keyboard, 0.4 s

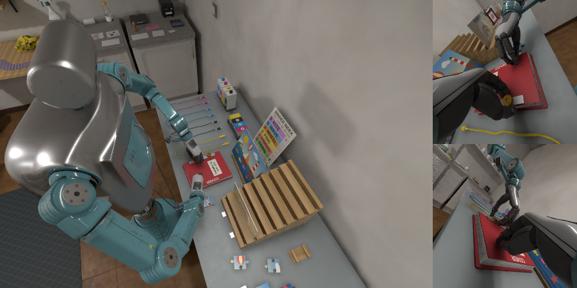R -79 984 492, 5 86 51, 9 -51 85, 0, tips 15 49 121, 24 51 126, 6 53 126. L -107 975 616, -2 100 0, -77 -1 64, 30, tips 15 -24 124, 23 -69 126, 6 -70 125. Base. Camera 1020, 1 80 59, 100 -1 0

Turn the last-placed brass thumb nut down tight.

L> w1 q47 x1
